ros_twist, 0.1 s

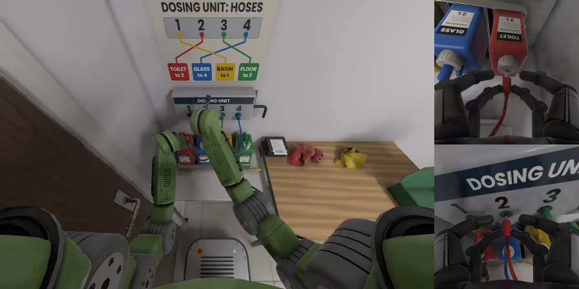R 637 53 378, 80 6 -60, -3 -99 -14, 37, tips 18 -27 131, 18 27 131, -18 14 144, -18 -14 145. L 586 193 244, 63 4 -77, -8 100 -1, 37, tips 18 27 131, 18 -26 131, -18 -13 144, -18 15 145. Base. Head 0 52. Camera 108 1 841, 61 0 -79, 0 -100 0

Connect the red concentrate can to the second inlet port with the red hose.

right_twist: {linear: {x: 0.018, y: -0.002, z: 0.002}, angular: {x: 0.00, y: 0.00, z: 0.00}}
right_gripper: {position: 0.037}
right_thumb: {thumb_x: 0.000, thumb_y: 0.000, thumb_z: 0.000}
right_index: {index_x: 0.000, index_y: 0.000, index_z: 0.000}
right_middle: {middle_x: 0.000, middle_y: 0.000, middle_z: 0.000}
right_ring: {ring_x: 0.000, ring_y: 0.000, ring_z: 0.000}
left_twist: {linear: {x: 0.001, y: -0.001, z: -0.021}, angular: {x: 0.00, y: 0.00, z: 0.00}}
left_gripper: {position: 0.037}
left_thumb: {thumb_x: 0.000, thumb_y: 0.000, thumb_z: 0.000}
left_index: {index_x: 0.000, index_y: 0.000, index_z: 0.000}
left_middle: {middle_x: 0.000, middle_y: 0.000, middle_z: 0.000}
left_ring: {ring_x: 0.000, ring_y: 0.000, ring_z: 0.000}
cmd_vel: {linear: {x: 0.000, y: 0.000}, angular: {z: 0.00}}
head: {pan: 0.00, tilt: 0.00}
